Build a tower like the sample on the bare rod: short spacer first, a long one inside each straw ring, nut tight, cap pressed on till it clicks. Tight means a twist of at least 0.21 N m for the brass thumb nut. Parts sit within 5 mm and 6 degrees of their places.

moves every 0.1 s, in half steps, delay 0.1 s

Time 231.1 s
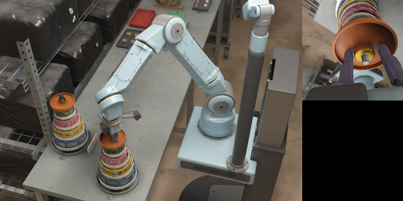C542 R459787507500600500437500578041e510705562

R507500517500394500500
R503500519500394500500
R502500517500398500500
R498500517500400500500
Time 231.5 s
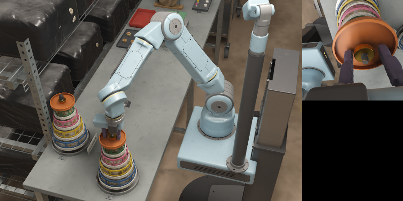C542 R461787510500600501400500509041e508705568

R495500516500398500500
R491500514499398498500e478518535
R488500511499400498500e470524537
R486502512500398500500e466530538
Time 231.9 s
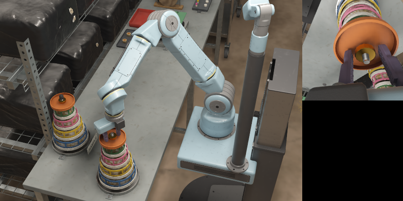C542 R460787513500600501422501437041e505708575

R484502508500398500500e454544545
R484500504500398500500e434568555
R482500500500406500500e439566544
R486500496500416500487e460546519
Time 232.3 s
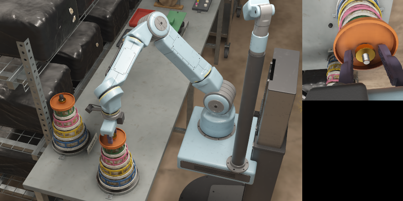C542 R456787515499600501499501400041e491722587

R494500492500442500500e480524504
R497502495
R504500498500520500500
R508500502500560500500
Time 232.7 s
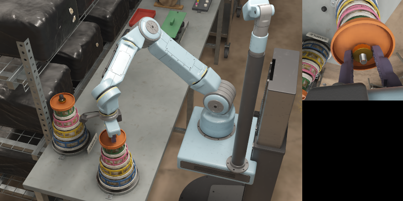C542 R455787514499600501532501405032e488725587

R512502501502588499500e533460480
R515502499502602499495e562428451
R513500495500606500500e574424438
R512498493501606502500e555448450
